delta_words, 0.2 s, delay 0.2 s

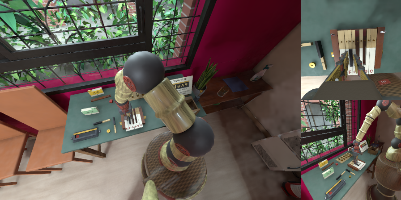R -177 834 367, 0 100 0, 97 0 25, 17. Base. Camera 905, 0 84 54, 100 0 0

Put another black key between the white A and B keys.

R left 36 up 8 near 4 cw 14 open 16 B500500500
